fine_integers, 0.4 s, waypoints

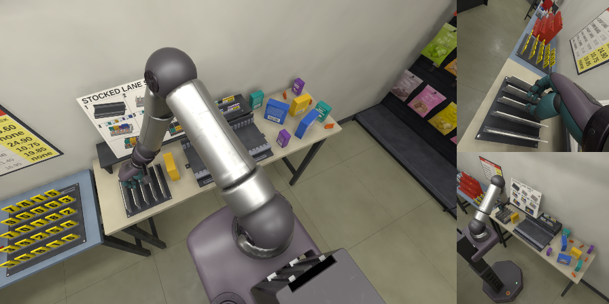R 470 289 97, 0 0 -100, 20 98 0, 13, tips 15 32 124, 24 61 125, 6 60 125, -10 40 66, -21 39 59. Base. Camera 3 122 901, 45 -24 -86, -47 -88 0
47005,28923,9695,-3077,-31250,51,1315,1499,3244,12432,2365,6074,12538,612,6043,12516,-1012,4011,6590,-2094,3895,5945,0,0,0

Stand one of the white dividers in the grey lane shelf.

50028,36916,6735,-541,-31374,-3,1318,1504,3228,12434,2361,6005,12557,691,6118,12563,-1021,4025,6628,-2079,3853,5937,-1,0,0
